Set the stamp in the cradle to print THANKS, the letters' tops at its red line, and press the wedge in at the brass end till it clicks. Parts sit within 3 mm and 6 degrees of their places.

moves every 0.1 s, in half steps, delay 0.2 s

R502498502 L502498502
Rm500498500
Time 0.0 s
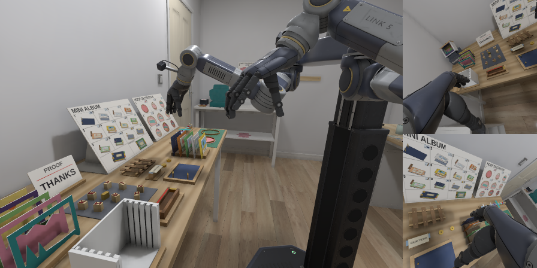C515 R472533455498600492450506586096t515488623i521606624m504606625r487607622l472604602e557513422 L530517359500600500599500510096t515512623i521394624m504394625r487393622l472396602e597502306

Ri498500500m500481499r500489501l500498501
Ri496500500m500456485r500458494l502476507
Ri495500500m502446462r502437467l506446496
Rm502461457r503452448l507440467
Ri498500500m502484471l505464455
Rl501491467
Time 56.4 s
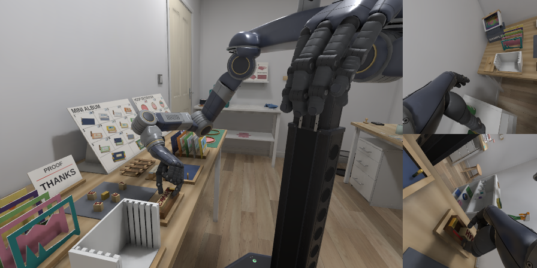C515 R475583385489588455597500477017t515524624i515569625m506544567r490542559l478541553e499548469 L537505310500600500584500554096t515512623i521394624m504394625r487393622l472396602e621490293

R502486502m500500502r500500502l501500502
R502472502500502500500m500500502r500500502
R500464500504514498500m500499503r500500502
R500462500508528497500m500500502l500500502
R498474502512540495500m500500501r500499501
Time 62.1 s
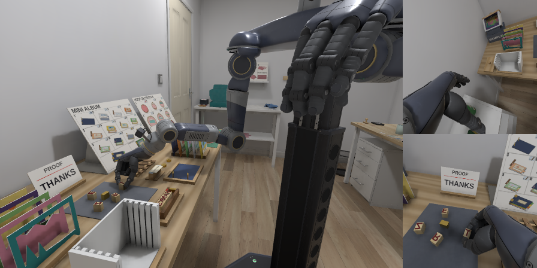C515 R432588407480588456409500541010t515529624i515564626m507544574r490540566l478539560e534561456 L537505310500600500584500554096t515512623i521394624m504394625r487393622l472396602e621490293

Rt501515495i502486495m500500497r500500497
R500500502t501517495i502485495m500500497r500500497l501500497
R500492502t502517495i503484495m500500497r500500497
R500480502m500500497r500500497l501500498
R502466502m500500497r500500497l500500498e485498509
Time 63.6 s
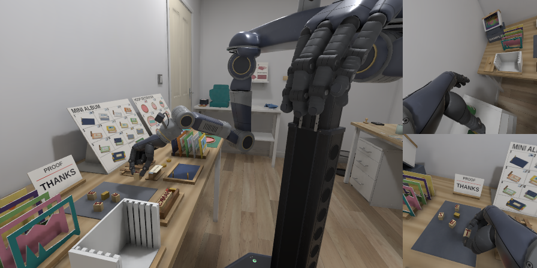C515 R450574400484588455405500532007t515531624i516562625m507544563r490541557l478541552e544561454 L537505310500600500584500554096t515512623i521394624m504394625r487393622l472396602e621490293

R576498471500490498500
R565500476500492500500e562482492
R551500483500494500500
R531506490
R514518497
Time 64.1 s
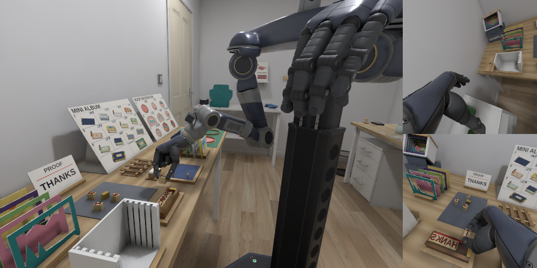C515 R472573392488588454403500524008t515531624i516562625m507545562r490543556l478542551e564557452 L537505310500600500584500554096t515512623i521394624m504394625r487393622l472396602e621490293

R502520502498498500500
hold
hold
hold
R502510504500502500500
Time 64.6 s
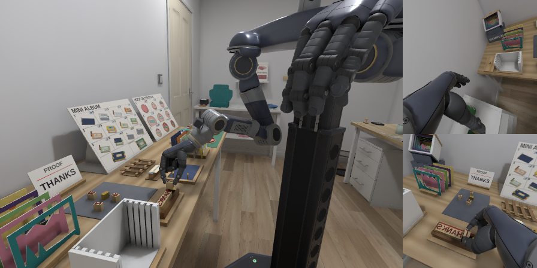C515 R476576390489588453402500522008t515531624i516562625m507545562r490543556l478542551e570555452 L537505310500600500584500554096t515512623i521394624m504394625r487393622l472396602e621490293

R504518504
R504520504500502500500
R500518502
R500516500t503516495
R500512500
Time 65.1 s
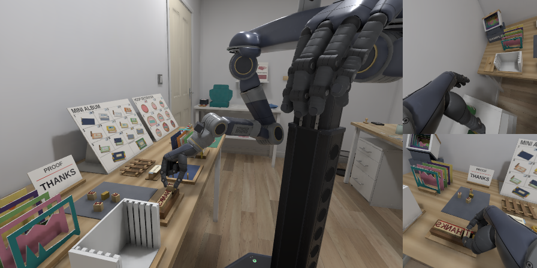C515 R476580390489588453403500523008t515531624i516562625m507545562r490543556l478542551e572554452 L537505310500600500584500554096t515512623i521394624m504394625r487393622l472396602e621490293

R500508498
R498504494
hold
hold
hold
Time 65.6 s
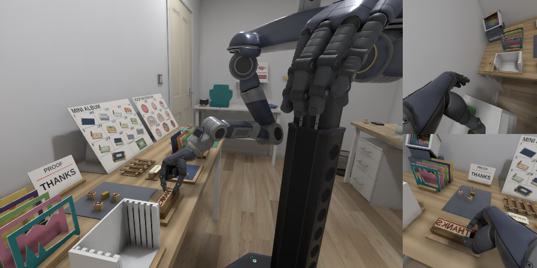C515 R476583389489588453403500524008t516531624i516562625m507545562r490543556l478542551e571554452 L537505310500600500584500554096t515512623i521394624m504394625r487393622l472396602e621490293

Rt501508498i501492498
Rt499500500i500499500
Rt500498500i500501500
Rt500497500i500502500
Rt500497500i500504500
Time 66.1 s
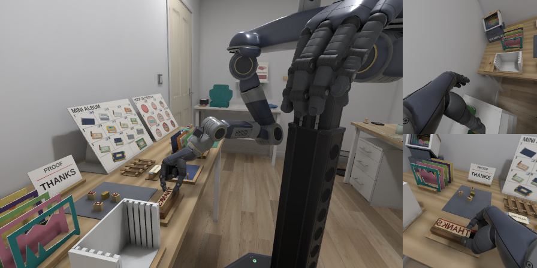C515 R476583389489588453403500524010t516529624i516563626m507545562r490543556l478542551e571555452 L537505310500600500584500554096t515512623i521394624m504394625r487393622l472396602e621490293

Rt500496500i500505500m500499503r500499502l500499501
Rm500499506r500497503l500498504
Ri499502500m499500507r500499505l500499503
Rm499500506r500499503l501499506
Rm500500505r500500502
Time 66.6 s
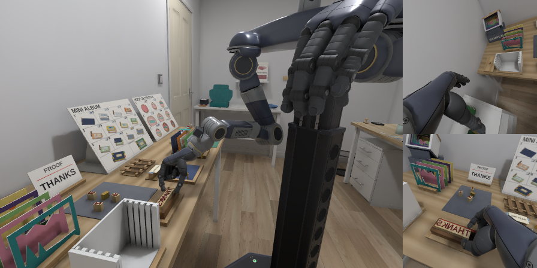C515 R476583389489588453403500524017t516525624i516569626m507544567r490541558l478540554e571555452 L537505310500600500584500554096t515512623i521394624m504394625r487393622l472396602e621490293

R502492502m500499504r500500502l501499504
R502478502m500500502r500500502
R498468504500494500500m500500502r500500502
R494462504500480500500m500500501r500500502
R486470505500466498500r500500502
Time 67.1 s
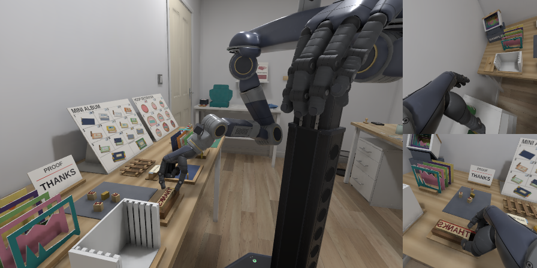C515 R476580389489588453403500523017t516524624i515570626m506543573r490541563l479539559e570555452 L537505310500600500584500554096t515512623i521394624m504394625r487393622l472396602e621490293

R474484506498456498500r500500502
R456492507498452500500
R439492510498450500500
R427492511498448500500
R419494511498448500500
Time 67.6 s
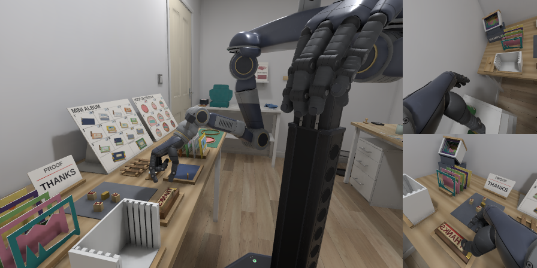C515 R469574390507588452401500486017t516524624i515570626m506543574r490541565l479539560e557559453 L537505310500600500584500554096t515512623i521394624m504394625r487393622l472396602e621490293

R417498513498448500500r500499501
R417504513498450500500
R415508513498450498500
R415512511500450498500
R422516509500452500500
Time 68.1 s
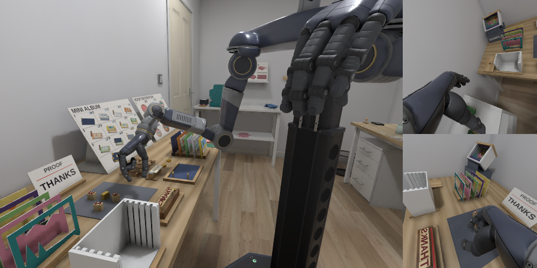C515 R446574392530587461420501440017t516524624i515570626m506543574r490540566l479539560e521559457 L537505310500600500584500554096t515512623i521394624m504394625r487393622l472396602e621490293

R434518508498456500500
R442516508498460500500
R452514507500464502500
R464510504500472502500
R482506503500486500500
